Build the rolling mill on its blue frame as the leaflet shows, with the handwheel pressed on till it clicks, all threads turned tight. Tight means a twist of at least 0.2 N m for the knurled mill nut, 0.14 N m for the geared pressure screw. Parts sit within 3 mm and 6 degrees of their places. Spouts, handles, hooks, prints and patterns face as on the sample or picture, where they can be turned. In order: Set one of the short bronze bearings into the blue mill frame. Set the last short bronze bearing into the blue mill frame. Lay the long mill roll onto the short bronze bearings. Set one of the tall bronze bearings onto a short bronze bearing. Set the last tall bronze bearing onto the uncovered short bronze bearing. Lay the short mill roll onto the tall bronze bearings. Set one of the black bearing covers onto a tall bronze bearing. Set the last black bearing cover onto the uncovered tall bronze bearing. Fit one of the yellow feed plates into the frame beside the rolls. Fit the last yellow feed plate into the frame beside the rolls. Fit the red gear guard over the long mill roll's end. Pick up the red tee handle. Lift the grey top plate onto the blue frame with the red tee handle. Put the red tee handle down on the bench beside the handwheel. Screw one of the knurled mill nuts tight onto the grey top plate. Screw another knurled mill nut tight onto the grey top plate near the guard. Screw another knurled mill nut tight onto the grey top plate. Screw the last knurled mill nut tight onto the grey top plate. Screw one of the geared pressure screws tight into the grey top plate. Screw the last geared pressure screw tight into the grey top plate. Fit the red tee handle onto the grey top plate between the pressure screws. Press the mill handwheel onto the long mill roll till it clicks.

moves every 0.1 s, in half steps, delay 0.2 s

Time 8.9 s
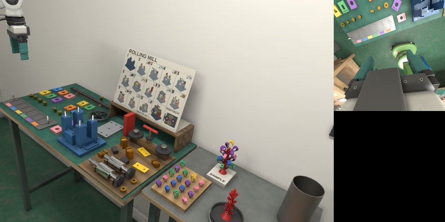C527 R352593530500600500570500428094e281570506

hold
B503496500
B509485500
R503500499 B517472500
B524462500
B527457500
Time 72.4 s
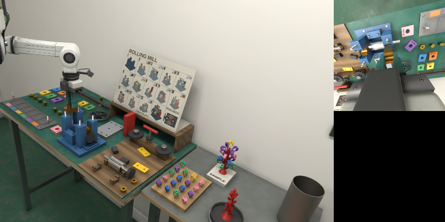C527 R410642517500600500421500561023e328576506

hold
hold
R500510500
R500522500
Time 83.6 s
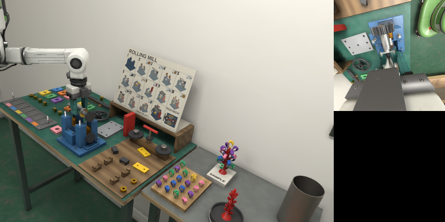C527 R420644508499600500438500421042e338588507

R500544500
R500528500
R501518498
R498514499
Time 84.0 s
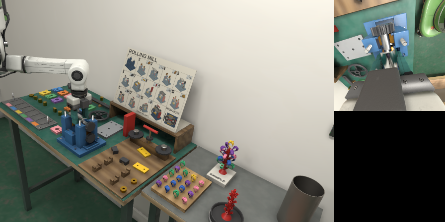C527 R421656508499600501438500422042e338594504

R498504499
hold
hold
R500494500500500500500
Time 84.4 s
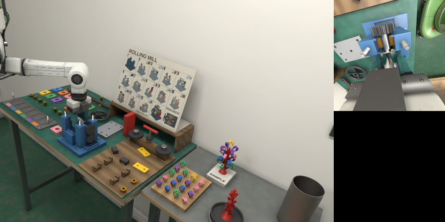C527 R420659507500600500438500421042e338595503

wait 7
R500492500500500500510
R500500500500500500504
hold
hold
hold
R498488499
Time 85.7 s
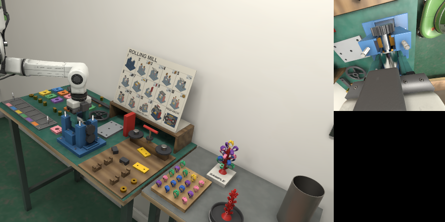C527 R420659508500600500438500421046e338595503

R500472500502502501500
R500460500
R501454498
R501450498
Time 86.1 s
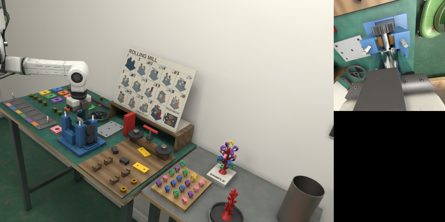C527 R420656508500600501438500422046e338594504

R501448498
R516448496499506502500
R541448487499514502489
R570468477500520500500
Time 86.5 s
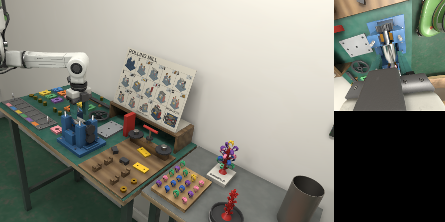C527 R421645507499600501437500422046e338590507

R588498471500524500500
R596526469498524499500
R596544469499524497500
R589556470499524497500
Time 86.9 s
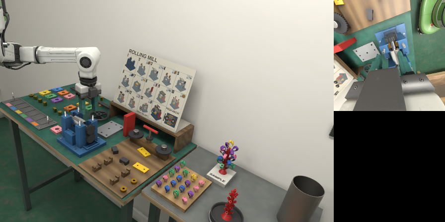C527 R434639503499600501427499431046e353587513

R583564471501524498500e584522500
R573572476501524498500e574522493
R559580480500524500500
R538574488498518499500
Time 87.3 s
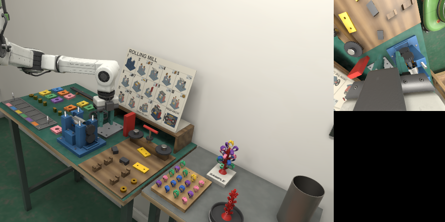C527 R453651497499600500416500445035e373592515

R518560494499512497500
R504536500
R501516498501502498500
R500502500
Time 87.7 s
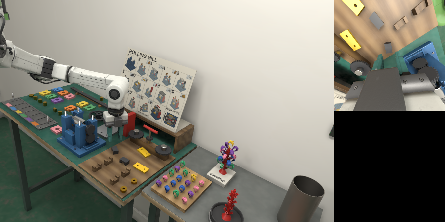C527 R462666494500600500410499457035e382598512

hold
hold
R500502500
R500520500
R500540500500502500500
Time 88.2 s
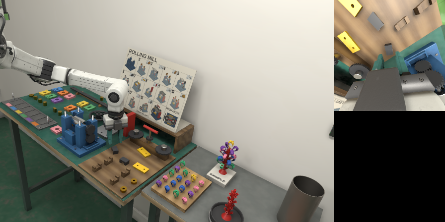C527 R462668494500600500409500458035e382599511

R500546500
R501540498
R500524500
hold
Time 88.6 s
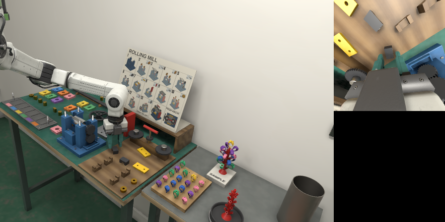C527 R462675494500600500409500459035e382602510

hold
R498498499500500500465
hold
hold
hold
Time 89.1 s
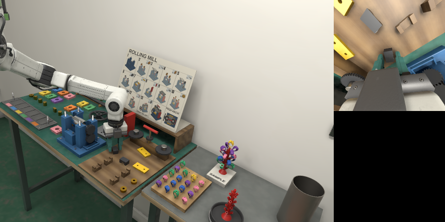C527 R462678494500600500409500459035e382603509

hold
hold
hold
hold
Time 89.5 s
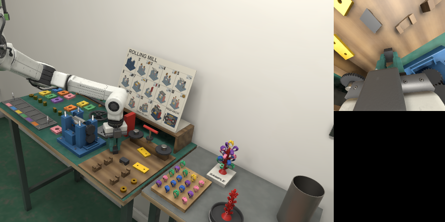C527 R462678494500600500409500459022e382603509

R500474500500502500500
R500446500500510500500
R492418502500532500500e493448531
R478400505500552500500e484430537
R460394508500564500500
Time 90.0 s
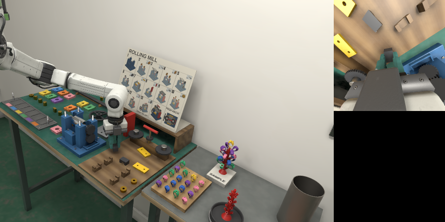C527 R462670494500600500407500464022e381597512

R444400511499566502500
R431410514499566502500
R421420518499566502500
R410436521500564500500
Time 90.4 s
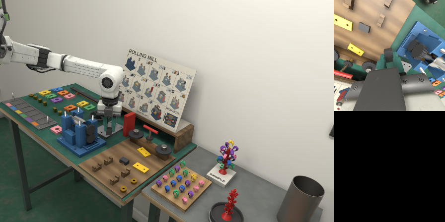C527 R453649496500600500401500510022e371582519

R409456519500560500500
R428486515499546502500
R457512509499530502500
R484514504500516500500
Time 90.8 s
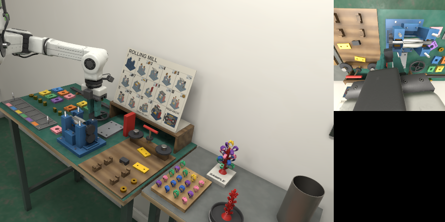C527 R436637500501600500413500549022e356573518

R495506501
R500500500500500500500
hold
R500498500
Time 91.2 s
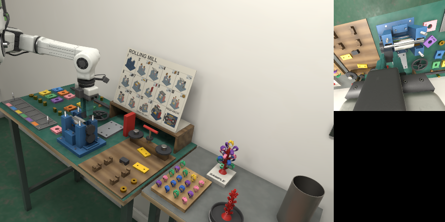C527 R430639501500600500421500562022e350572517

hold
hold
R500516500
R500532500e501512498
R500536500
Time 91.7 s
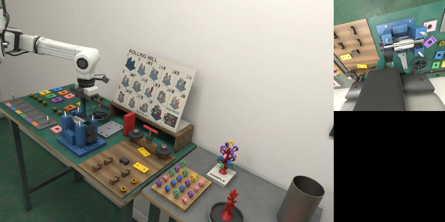C527 R430640501500600500421500561022e350573517

R500530500
R498522499
R498516499
R500508500
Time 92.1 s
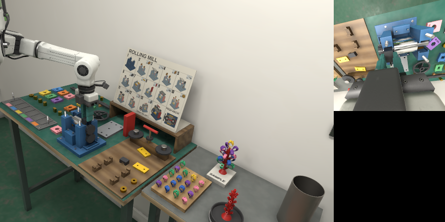C527 R430647501500600500421500561022e350576516

hold
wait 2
R500504500
R500508500
R495506504
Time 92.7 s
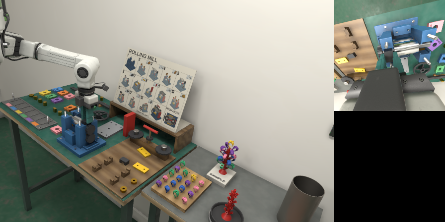C527 R430649501500600500421500561022e350577516

R491500506
R490498508502506501500
R490500508503512502510
R489500510503516502504
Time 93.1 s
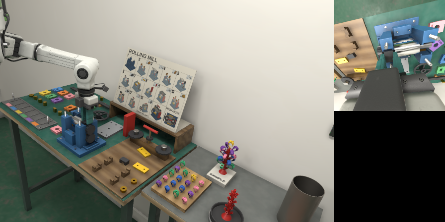C527 R430650501501600499421502561022e349578515

R490500513503518502508
R489500514504522505500
R491498511502522504506
R492500509502520504500
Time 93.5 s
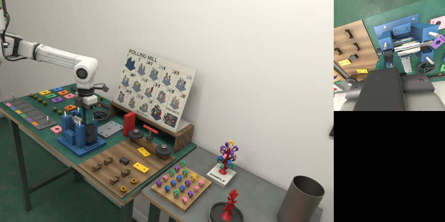C527 R430650502502600499427502568033e348577516

R492500509503518502500
R491500511503518502500
R491500511502516504506
R490500513502516504500
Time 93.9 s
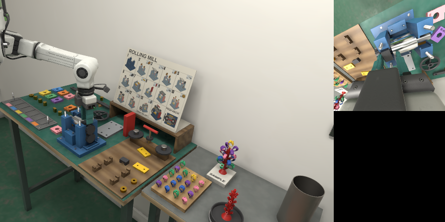C527 R430650502502600499436502577037e349576516

R494500510502516504503
hold
R493502508502506504500
hold
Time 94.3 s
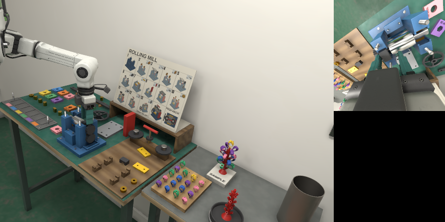C527 R430650503502600499445502583048e349575516

hold
R491500506503500502500
hold
hold
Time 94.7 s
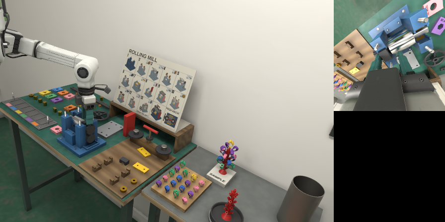C527 R430650503502600499447502584048e349574516

R491508506
R491516506
R491520506
R491520506
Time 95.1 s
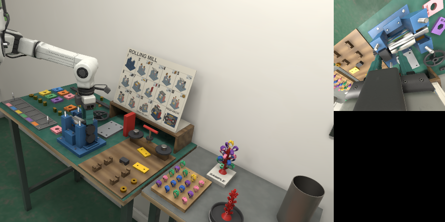C527 R430651503502600499446502584048e349575516

R495520504
R497520501
R500520500
R501518498
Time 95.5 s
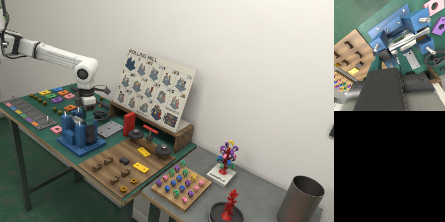C527 R430651503502600499446502584048e349575516

R501500498
R501476498503498502500
R504448498502484501500
R509432494500468500500
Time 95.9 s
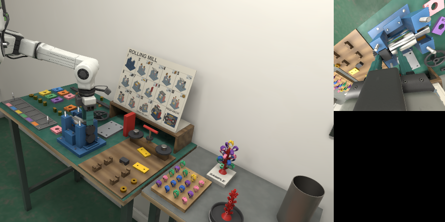C527 R430651503501600499446501584047e350575516

R526440483500450500500e528478512
R545454471500438500488
R561482462499432502500
R567506459499430502500
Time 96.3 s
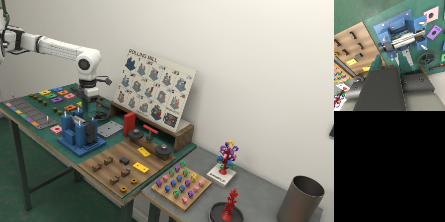C527 R433639502501600500429501570047e352570518

R567524459500430500500
R563532461500430500500
R562538463500430500500
R561542462500430500500
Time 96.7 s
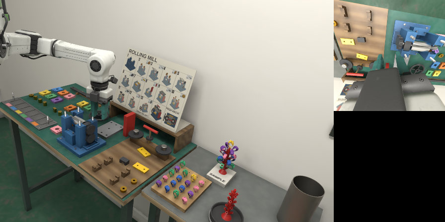C527 R448640492500600500402500521035e373579520

R558546463501430498500
R557548464501430498500e561548476
R556552466500428500500e559546472
R553554467500430500500
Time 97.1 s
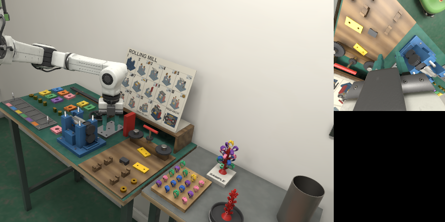C527 R460648485500600500403500476035e383587517

R548554471500432500500
R542554474500438500500
R526548483501456498500
R512538491501474498500
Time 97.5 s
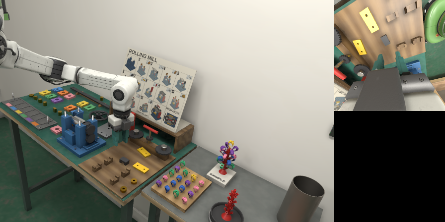C527 R472661478499600500432499427035e397601508

R504520498
hold
R500500500500500500500
hold
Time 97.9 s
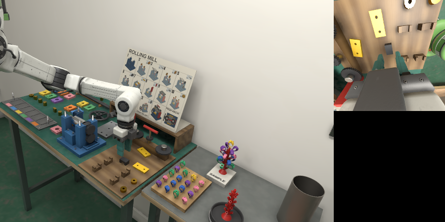C527 R475668476500600500446500416035e398604506

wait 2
R500520500
R500542500500502500500
R500548500
R500540500
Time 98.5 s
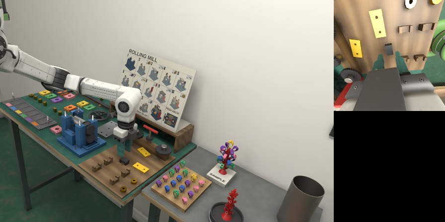C527 R475669476500600500446500416035e398605505

R498524499
hold
hold
R500498500501500498465
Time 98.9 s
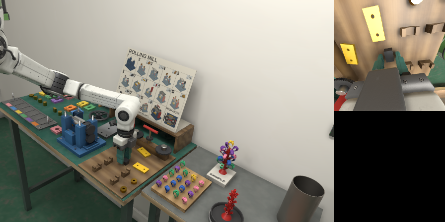C527 R475678476499600500445500416035e398608503

hold
R500500500500500500500
hold
hold
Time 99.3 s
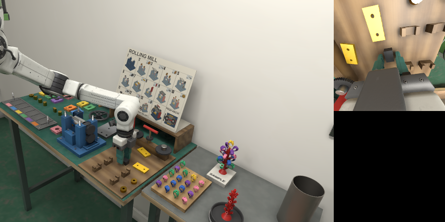C527 R475678476500600500445500416035e397608503

hold
hold
hold
hold
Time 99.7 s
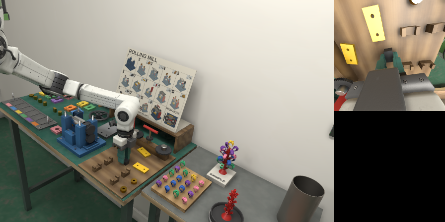C527 R475678476500600500445500416022e397608503

hold
R500478500500498500500
R496454502500494500500e497480517
R474434517500480500500
R450426528500464500500
R435426538500454500500
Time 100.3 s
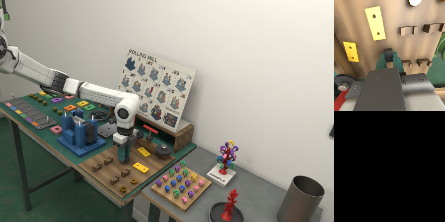C527 R474672476500600500448500414022e395606506

R430432539499452502500
R427436543499452502500
R424438545500452500500e421470518
R423440547500450500500e419448526
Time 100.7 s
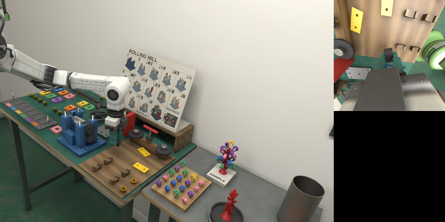C527 R462658483500600500475500403022e383604508

R421442546499450502500e418434527
R421444546499452502500e416448515
R420446547499452502500e413450505
R417450548500452500500e409446499
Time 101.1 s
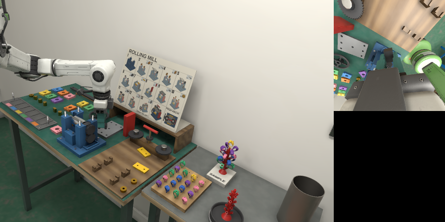C527 R444644494500600500515500401022e361592513

R416454550500452500500e410458487
R413462550500452500500e409478473
R413474550499452502500e413470470
R419500549499454502500e418466469
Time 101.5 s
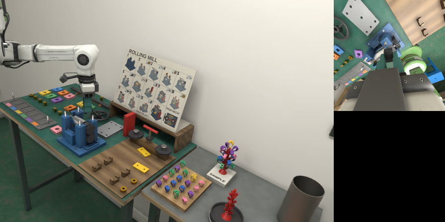C527 R428635504500600500545500411022e346585512

R429524544500456500500e433488464
R457538525500468500500e458512470
R482538510500480500500
R496522502
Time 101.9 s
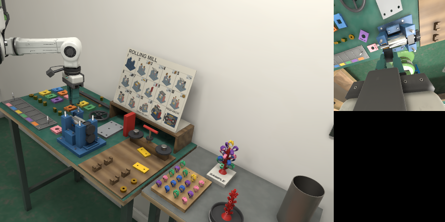C527 R411634514500600500573500432022e329580505

hold
R500500500
R500500500500500500500
hold
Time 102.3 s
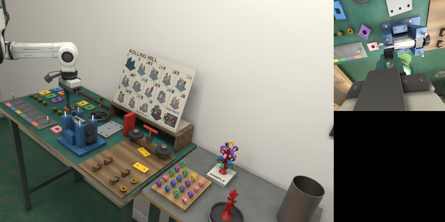C527 R408639515500600500579500438022e327583502

R501498498
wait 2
R501516498
R503532499
R501536498
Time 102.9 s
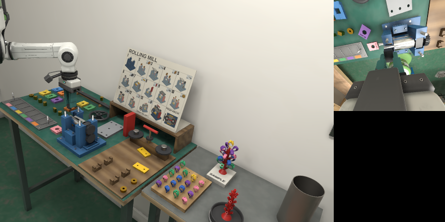C527 R409641515500600500579500438022e327584502

R500530500
R500522500
R500516500
hold
